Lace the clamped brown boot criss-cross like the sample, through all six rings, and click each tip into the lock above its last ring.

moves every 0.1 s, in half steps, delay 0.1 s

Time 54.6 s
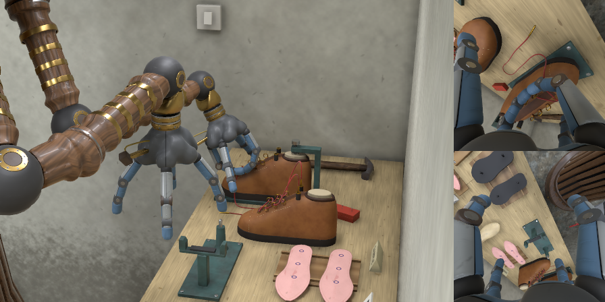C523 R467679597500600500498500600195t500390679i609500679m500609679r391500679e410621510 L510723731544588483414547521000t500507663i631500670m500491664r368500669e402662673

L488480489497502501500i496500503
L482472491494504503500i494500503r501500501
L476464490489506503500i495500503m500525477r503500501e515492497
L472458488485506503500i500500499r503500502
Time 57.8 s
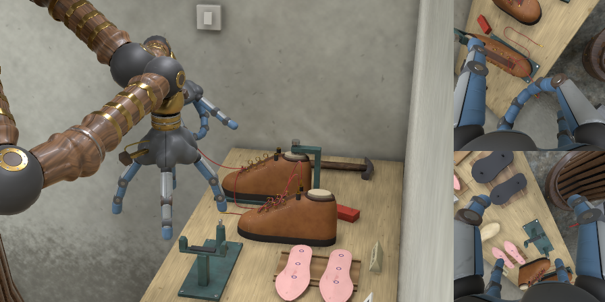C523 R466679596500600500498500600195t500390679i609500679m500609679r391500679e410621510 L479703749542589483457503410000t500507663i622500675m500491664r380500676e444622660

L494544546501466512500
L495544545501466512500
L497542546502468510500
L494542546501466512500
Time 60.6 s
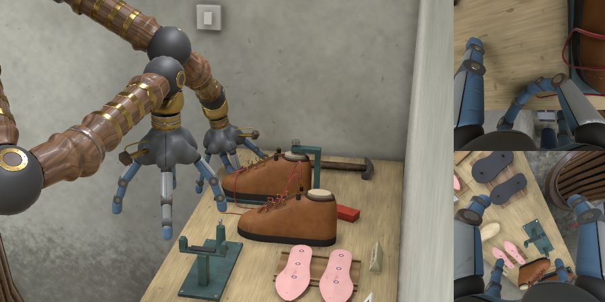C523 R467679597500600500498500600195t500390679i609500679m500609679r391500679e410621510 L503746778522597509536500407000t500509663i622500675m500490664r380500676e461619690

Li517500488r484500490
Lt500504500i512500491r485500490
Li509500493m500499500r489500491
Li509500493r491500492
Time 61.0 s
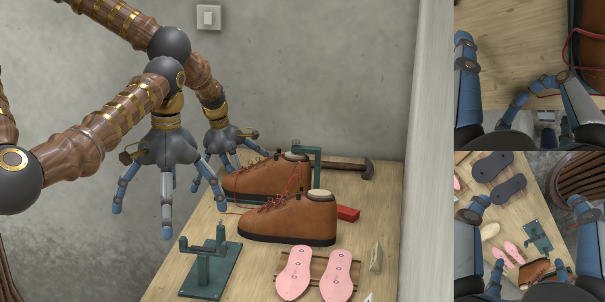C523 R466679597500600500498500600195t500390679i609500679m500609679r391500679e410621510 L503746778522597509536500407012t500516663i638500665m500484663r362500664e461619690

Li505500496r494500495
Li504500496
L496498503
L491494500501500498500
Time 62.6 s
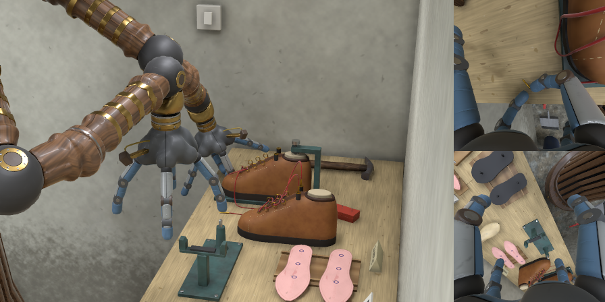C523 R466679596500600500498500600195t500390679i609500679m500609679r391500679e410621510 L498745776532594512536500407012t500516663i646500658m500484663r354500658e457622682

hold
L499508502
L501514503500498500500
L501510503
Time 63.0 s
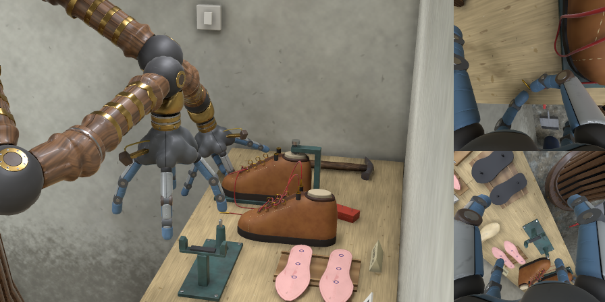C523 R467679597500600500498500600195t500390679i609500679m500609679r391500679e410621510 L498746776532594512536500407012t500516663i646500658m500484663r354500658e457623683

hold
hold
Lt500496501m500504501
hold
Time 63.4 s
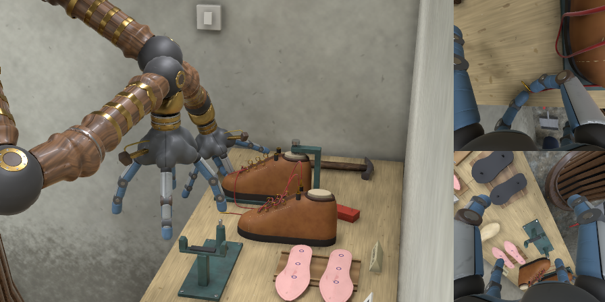C523 R466679596500600500498500600195t500390679i609500679m500609679r391500679e410621510 L499747776532594513537500407011t500515662i646500658m500485662r354500658e457623683

Lt500496500m500504500
Lt500495500m500505500
L497502501m500505500
Lt500496501
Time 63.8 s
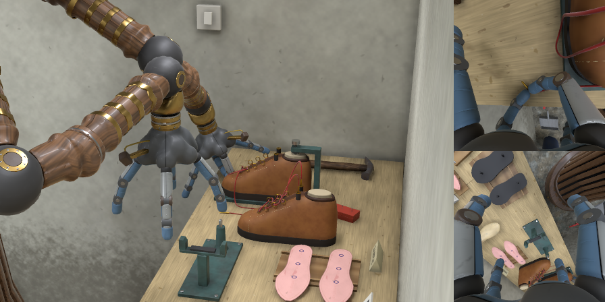C523 R466679597500600500498500600195t500390679i609500679m500609679r391500679e410621510 L499747777532594513537500407000t500509662i646500658m501490662r354500658e457623683

Lt500500499m499502499
Lt500498498i496500504m499505496r502500502
Lt500496496i492500506m499508493r507500506
Lt500495496r510500508
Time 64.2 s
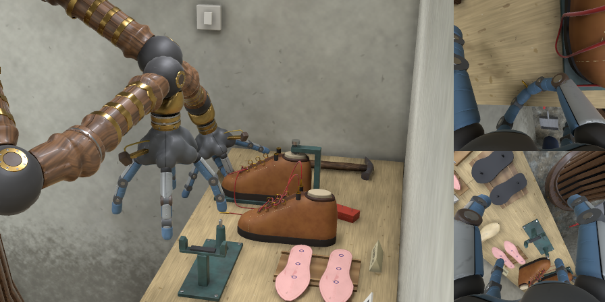C523 R466679596500600500498500600195t500390679i609500679m500609679r391500679e410621510 L498747776532594513537500407000t500508662i645500659m501492662r355500659e457623683

Li492500506m499508494r509500507
Li492500506r508500506
Li492500505r508500506
Li492500505r508500505
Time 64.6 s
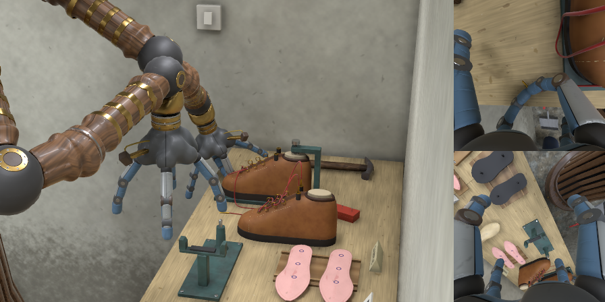C523 R466679597500600500498500600195t500390679i609500679m500609679r391500679e410621510 L498747776532594513537500407000t500508662i634500667m501492662r366500667e457623683

Li492500505r507500505
L497486501t500492494i492500504m499513490r503500502
L497460496t500490492i492500504m499516487r503500502
L499434488500502500500t500492494i492500504m499512491r499500499e514458473
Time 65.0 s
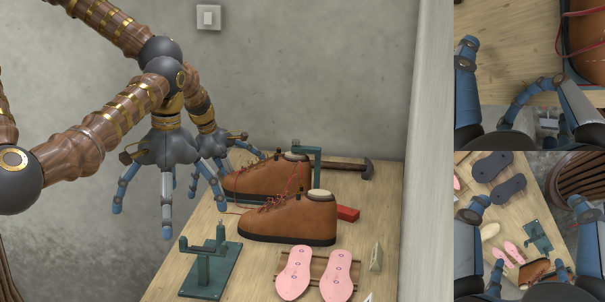C523 R467679597500600500498500600195t500390679i609500679m500609679r391500679e410621510 L498744776532594513537500407000t500508662i624500673m501492662r372500672e457621681

L501420476t500494495m499510492e516446465
L503412468499504502500t500492494i495500503m499511491e511442458
L505408464497504501500t500491493m499513489e509436457
L506408463497504501500t500490492m499515488e507434456
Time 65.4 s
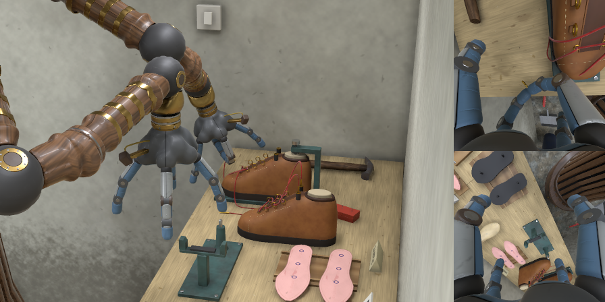C523 R466679596500600500498500600195t500390679i609500679m500609679r391500679e410621510 L499726770532594512535500406000t500508662i617500676m501492662r376500674e459608671

L508408463t500489491m499516486e504432457
L506408463499504502500e502430458
L507408461m499517486
L506410458497504501500
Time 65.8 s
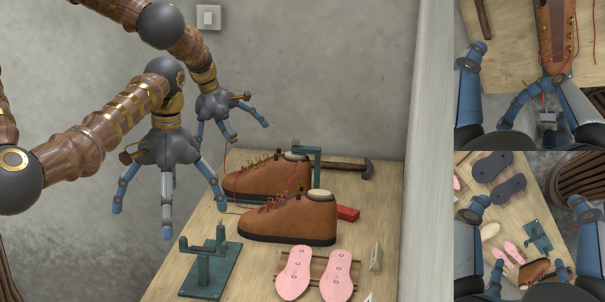C523 R467679597500600500498500600195t500390679i609500679m500609679r391500679e410622510 L501705761532594511532500405000t500508662i616500677m501492662r376500674e459593661

L507410456497504501500
L508412455497504501500
L508412455499504502500e484424462
L505410455499504502500
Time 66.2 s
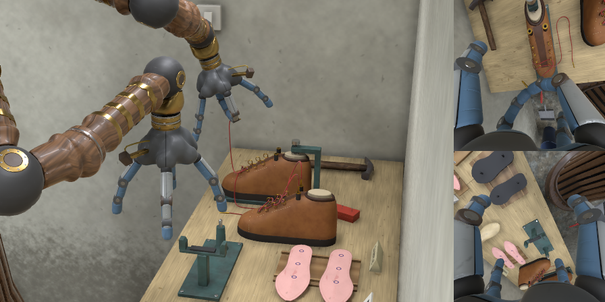C523 R466679596500600500498500600195t500390679i609500679m500609679r391500679e410622510 L503686751532594508529499404000t500508663i616500677m501492663r376500674e455577651

L505410455497504501500
L507412456
L507412456499504502500e472426472
L505410455499504502500
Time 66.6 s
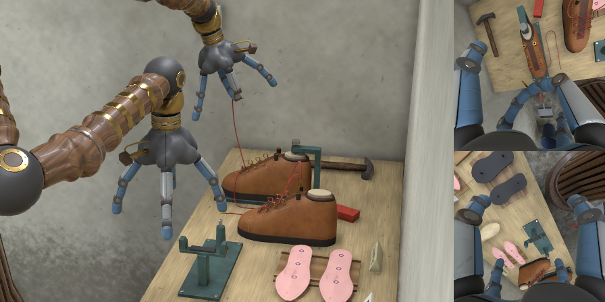C523 R466679596500600500498500600195t500390679i609500679m500609679r391500679e410622510 L505666740532595507527498404000t500508663i616500677m501492663r376500674e449561643

L507410456497504501500
L505412455497504501500
L505412455499504502500e460438477
L507412456499504502500e459438479
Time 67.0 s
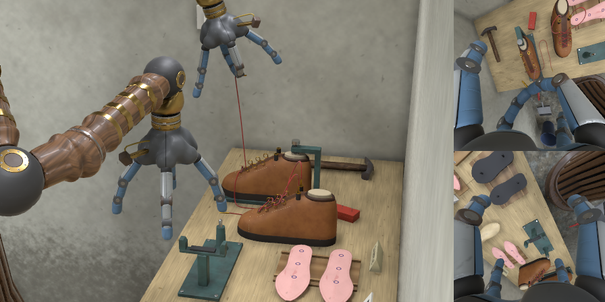C523 R466679596500600500498500600195t500390679i609500679m500609679r391500679e410622510 L506646730531595505524497403000t500508663i616500677m501492663r376500674e439546637

L507412456497504501500e458444480
L505416460497504501500e461452484
L505420464499504502500e464456488
L503430477499504502500e475462496
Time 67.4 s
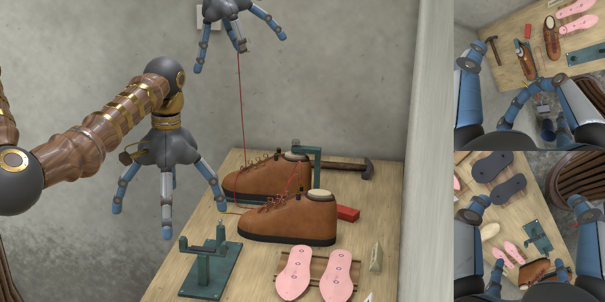C523 R466679596500600500498500600195t500390679i609500679m500609679r391500679e410621511 L508626720531595503521496402000t500508663i616500677m501492663r376500674e430533633

L500442491497504501500e488482498
L500460500e497504496
L499484502
Lt500490492i499500500m499515488r495500497
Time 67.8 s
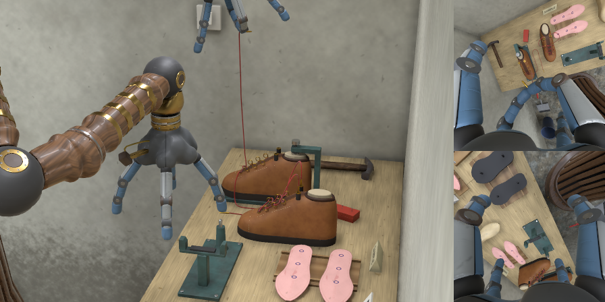C523 R466679597500600500498500600195t500390679i609500679m500609679r391500679e410622511 L509615717530595502519496402000t500508663i616500677m501492663r376500674e428531632

Lt500494495i498500501m499510493r496500497
Lt500495496m499508494
Li500500501r498500498
Li501500500r502500501
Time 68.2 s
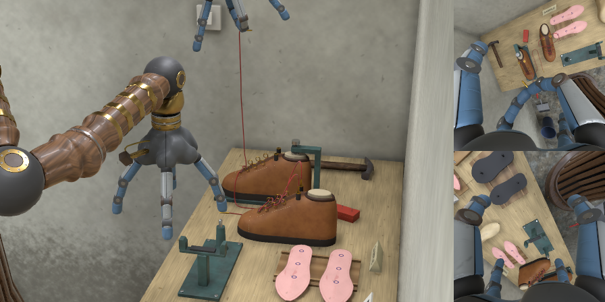C523 R466679596500600500498500600195t500390679i609500679m500609679r391500679e410622510 L509615717530595502519496402000t500508663i614500678m501492663r373500672e428531632

L497500505r505500503
Lr506500503
hold
Lr503500501
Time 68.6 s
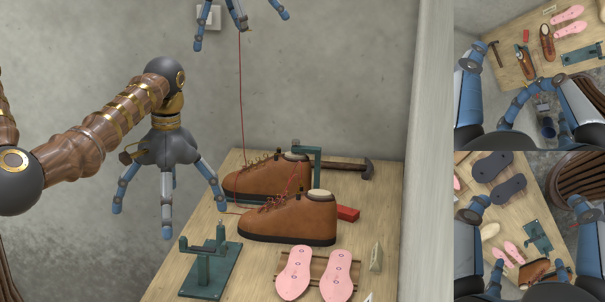C523 R466679597500600500498500600195t500390679i609500679m500609679r391500679e410622511 L509615717530595501519496402000t500508663i615500678m501492663r378500674e428531632

Lr504500502
Lr504500502
Lr504500502
hold
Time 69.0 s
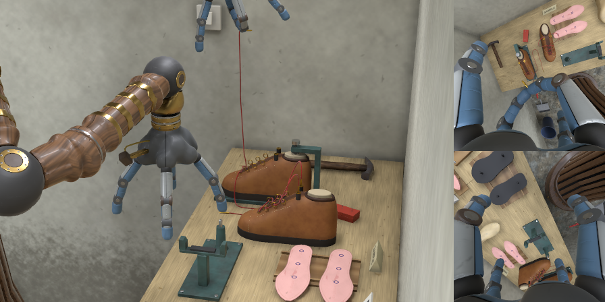C523 R466679596500600500498500600195t500390679i609500679m500609679r391500679e410622510 L509615717530595501519496402000t500508663i615500678m501492663r382500676e428531632

hold
L497544505494488499500r502500500
L498590508488476496500e530542507
L501606512487472495500t500494495m499510493e534548509
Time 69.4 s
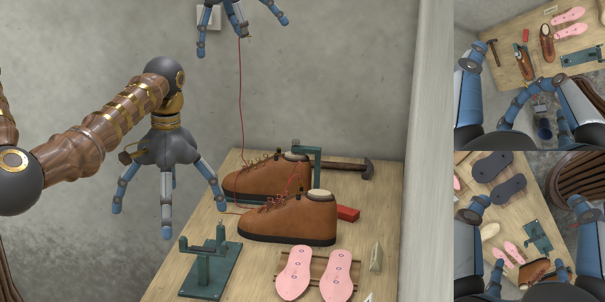C523 R466679596500600500498500600195t500390679i609500679m500609679r391500679e410622511 L509625718531595500527491404000t500508663i616500678m501492663r385500677e431536633

L499604511486472497500t500493494m499511491e536552512
L497604510486472497500t500491493m499513489r499500500e533550510
L495604509487472495500t500490492m499515488e533550515
L495604509487470495500t500489491m499516486
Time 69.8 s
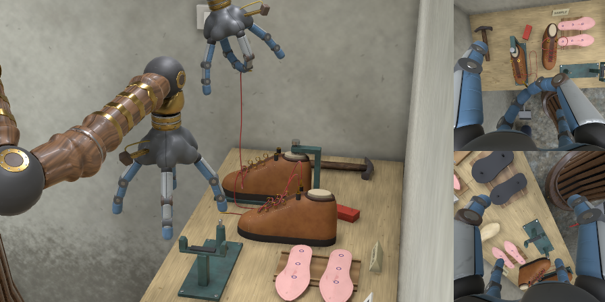C523 R467679597500600500498500600195t500390679i609500679m500609679r391500679e410622510 L509649719533594497547481414000t500508663i616500678m501492663r384500677e439547636

L497602510487470495500m499517486
L497604510486472497500
L499604511484472496500e535560527
L501602516487472495500e533558528
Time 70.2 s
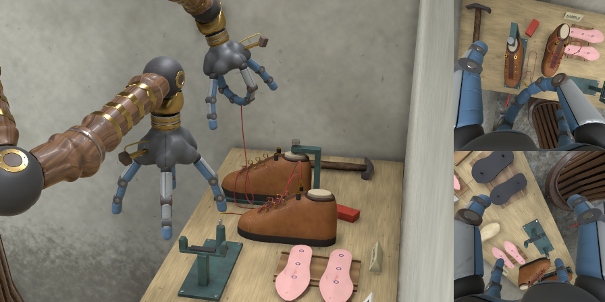C523 R466679596500600500498500600195t500390679i609500679m500609679r391500679e410621510 L509673721536593495565471430000t500508663i616500678m501492663r384500677e446560640

Re502504501 L500598522488472494500e533560533
L501592537489474492500
L504588549489474492500
L505586559490474493500
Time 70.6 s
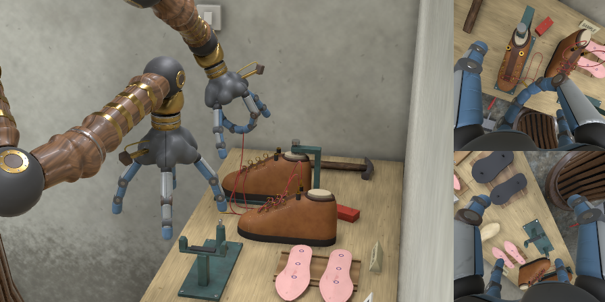C523 R466679596500600500498500600195t500390679i609500679m500609679r391500679e410622511 L511694728542591494576462448000t500508663i615500678m501492663r384500677e454574649

L507582560491474491500
L509574552493478492500
L511564540495484493500
L515554524497492496500
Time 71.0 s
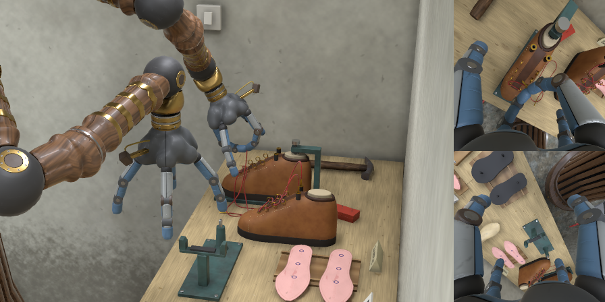C523 R467679597500600500498500600195t500390679i609500679m500609679r391500679e410622510 L514711739547588496581455463000t500508663i615500678m501492663r384500677e460588660

L517542511
L512522504501498498500
hold
Lt500490492m499515487r501500500
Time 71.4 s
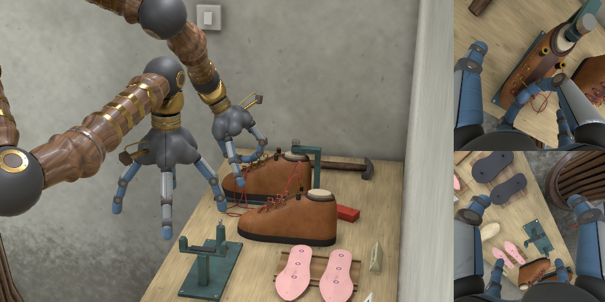C523 R467679596500600500498500600195t500390679i609500679m500609679r391500679e410622510 L516717741548588497582454465000t500508663i615500678m501492663r384500677e460592663

Lt500494495i499500500m499510492r502500501
Lt500495496m499508493
Lr500500501
Lr499500500
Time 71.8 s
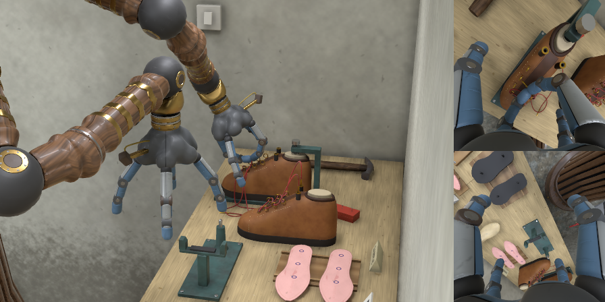C523 R466679597500600500498500600195t500390679i609500679m500609679r391500679e410622510 L516717741548588497582454465000t500508663i614500678m501492663r385500678e460592663

L499498502i501500500
hold
L499500502
hold
hold
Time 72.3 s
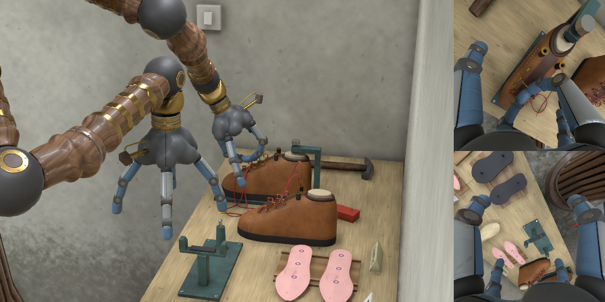C523 R466679596500600500498500600195t500390679i609500679m500609679r391500679e410622510 L517717741548588497582454465000t500508663i616500678m501492663r385500678e460592663

L501500507505492498500
L505502512512482495500
L508502511515478492500m499509493e481500472
L508502511517478493500t500493495i500500499m499511492
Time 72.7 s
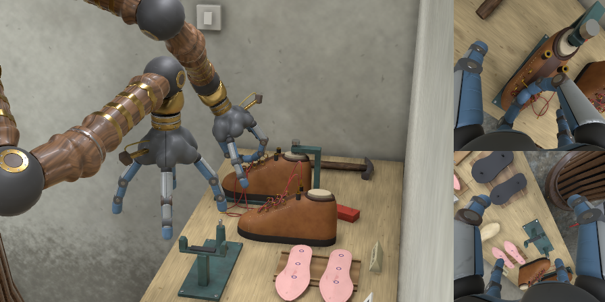C523 R467679597500600500498500600195t500390679i609500679m500609679r391500679e410622510 L518718742550587507584454469000t500508663i615500678m501492663r385500678e458592659

L504502513516478495500t500492494m499513490
L502504513516478495500t500491493m499514489
L502502510511486497500t500490492m499516487
Lt500489490m499517485
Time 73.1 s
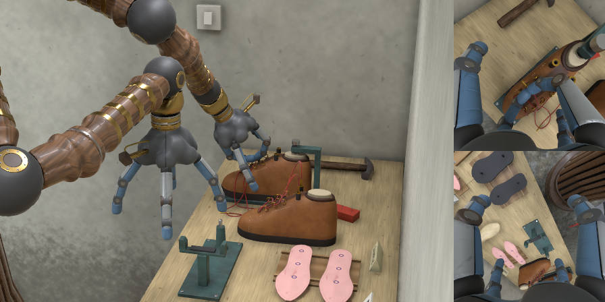C523 R466679596500600500498500600195t500390679i609500679m500609679r391500679e410622511 L520718745551583524586454478000t500508663i615500677m501492663r385500678e454593654

L498498504t500490492m500515488
Lt500489491m499517486
Lm499517485
Lt500492493m500514489
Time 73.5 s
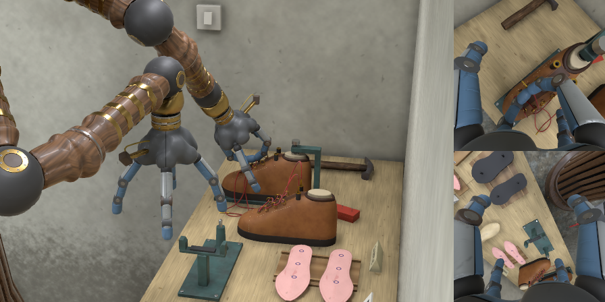C523 R466679596500600500498500600195t500390679i609500679m500609679r391500679e410622511 L520718745550582526586454478000t500508663i615500677m501492663r385500678e454593654

Lt500497498m500505497
Lt500501500m500499500
Lt500502500
Lt500505500i511500495m500495500r489500494
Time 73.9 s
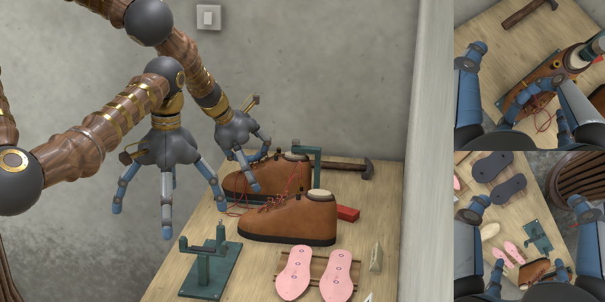C523 R466679596500600500498500600195t500390679i609500679m500609679r391500679e410622511 L520718745550582526586454478000t500508663i615500677m500491663r385500678e454593654

Lt500507500i517500491m500493500r483500491
Lt500508500i521500488m500492500r477500486
Lt500507500i519500487
Lt500503500m500498500r488500491
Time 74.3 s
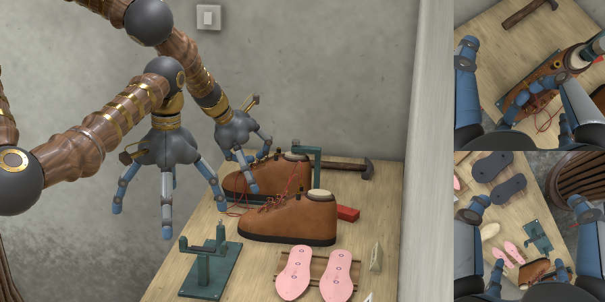C523 R466679597500600500498500600195t500390679i609500679m500609679r391500679e410622511 L520718746550582526586454478012t500516663i633500667m500485662r366500667e454593654

Lt500499500i509500493r491500493
Li505500496
Lt500497498i502500498m500504497
L496498503498500499500t500494496i494500505m500510494r502500502
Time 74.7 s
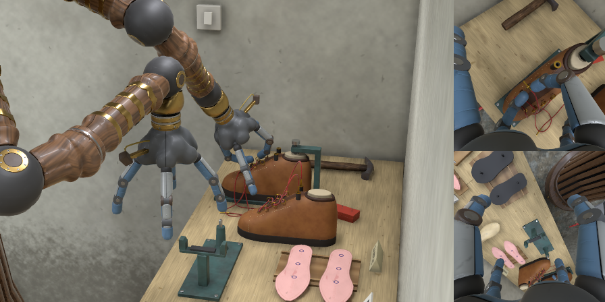C523 R466679597500600500498500600195t500390679i609500679m500609679r391500679e410622511 L520718746551582526586454478013t500516663i645500659m500484662r356500660e454593654

L495490506488506501500t500500501i501500499m500500501r497500497
L493484510479512505500
L495486518474514507500r496500496
L498492526474514507500r496500496e546490571
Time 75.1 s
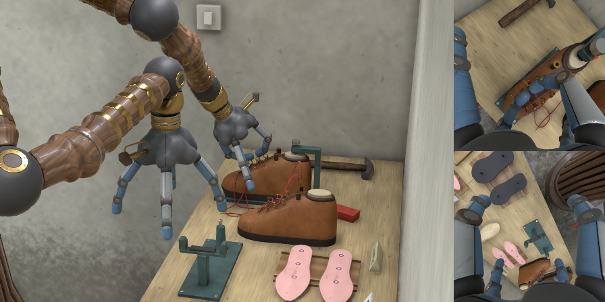C523 R466679596500600500498500600195t500390679i609500679m500609679r391500679e410622511 L519716746550585514586454478010t500515663i644500659m500486662r357500660e461589662

L500498527474514507500i501500499e532514564
L502502522477512506500r497500497e528514562
L503508511487506504500e518512543
L505514503495502502500e507512522
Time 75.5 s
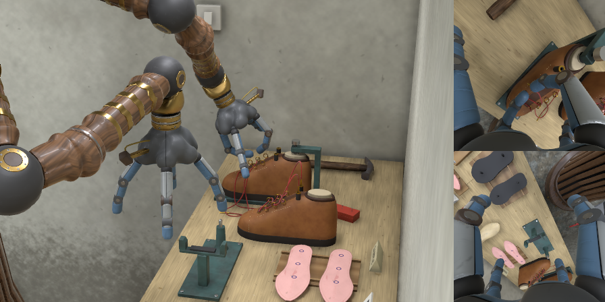C523 R467679597500600500498500600195t500390679i609500679m500609679r391500679e409622510 L520716750546589495586454478012t500516663i646500658m500484663r358500661e466591674

L507514499r497500497
L504512500
L502508501
Lr497500497
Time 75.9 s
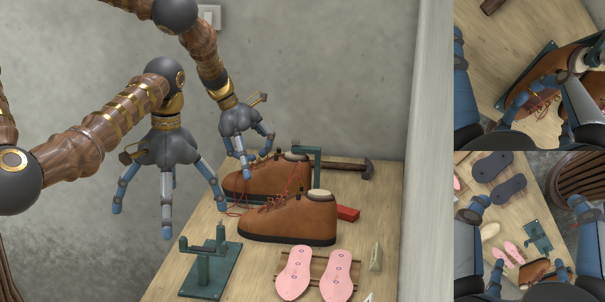C523 R466679596500600500498500600195t500390679i609500679m500609679r391500679e409622510 L521720749546589493586454478012t500516663i646500658m500484663r359500662e467593676

hold
Lr497500497
Lt500497500m500503500r494500495
Lt500494500m500505500
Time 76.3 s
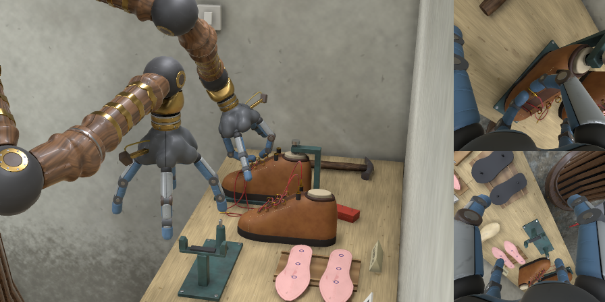C523 R466679597500600500498500600195t500390679i609500679m500609679r391500679e410622510 L521720750546589493586454478011t500515663i646500658m500485663r360500663e466593676

Lm500505500
Lt500494500m500505500
Lt500495500m500505500
Lt500499499m500501499
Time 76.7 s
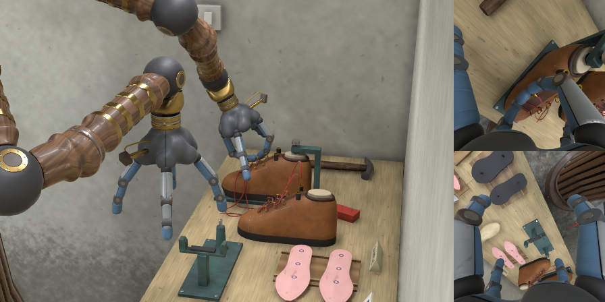C523 R466679597500600500498500600195t500390679i609500679m500609679r391500679e410622510 L521720750546589494586454478000t500508664i646500658m500490664r354500658e466593676

Lt500497497i498500502m500505496r501500501
Lt500497497i495500505m500506496r503500503
Lt500494496i492500506m500509494r507500506
Lt500493496i492500506m500510494r509500508
